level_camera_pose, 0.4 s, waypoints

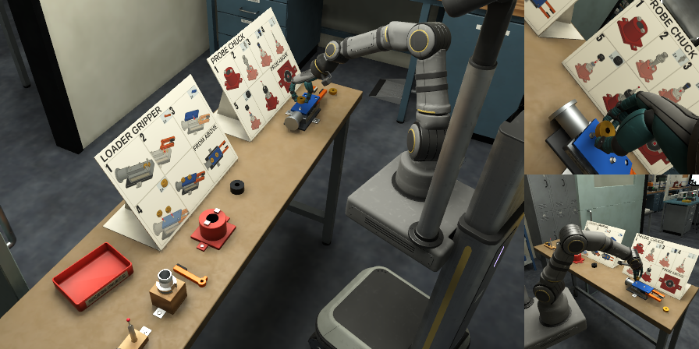R 133 956 1434, 0 100 0, -93 0 36, 22, tips 12 19 105, 19 53 106, 3 54 105. Base. Camera 1048, 0 67 74, 100 -1 0
R533739608500600500407500536022t500500500i500500500m500500500 B500500500

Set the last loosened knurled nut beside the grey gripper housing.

R523741586500600500409500542007t502514497i499490497m500496498
